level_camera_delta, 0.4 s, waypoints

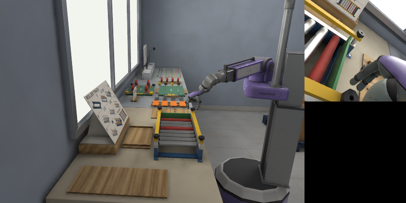R 287 501 1502, 0 100 0, -96 0 29, 46, tips 15 17 122, 24 78 123, 6 78 123, -9 31 78, -18 32 70. Base. Camera 633, 0 29 96, 100 -1 0

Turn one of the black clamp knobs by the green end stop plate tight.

R500507500500500500499t500502500i500498500m500498500r500500499l501500500 B500500500
